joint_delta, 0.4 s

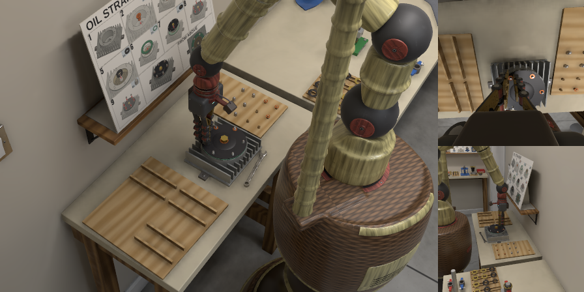R joints -37 -4 53 104 0 26 11, 358 247 80, 0 0 -100, 44 -90 0, 10. Torso joints 262. Camera -601 755 1329, 56 -32 -77, -47 -88 3

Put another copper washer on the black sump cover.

R500500500500502499498515
